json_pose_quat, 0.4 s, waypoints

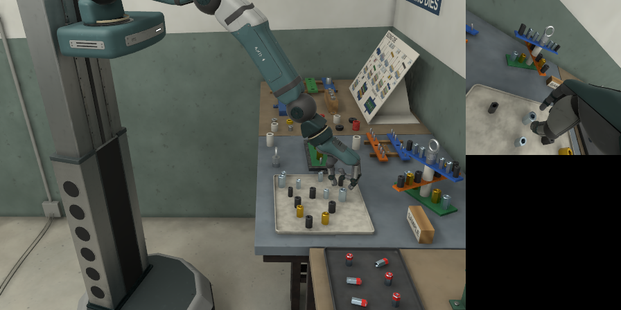R 748 -40 63, 1 5 -100, 99 -15 0, 15, tips 15 25 124, 16 68 125, 7 43 74. Base. Camera 844 -1046 662, -33 82 -46, 93 35 -4
{"arm": {"position": [0.748, -0.040, 0.063], "rotation": [0.017, -0.759, -0.651, -0.020], "gripper": 0.015, "thumb": [0.015, 0.025, 0.124], "index": [0.016, 0.068, 0.125], "middle": [0.007, 0.043, 0.074]}, "base": [0.000, 0.000, 0.000]}

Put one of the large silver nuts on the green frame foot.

{"arm": {"position": [0.749, -0.033, 0.040], "rotation": [0.017, -0.756, -0.654, -0.020], "gripper": 0.016, "index": [0.015, 0.068, 0.125]}}
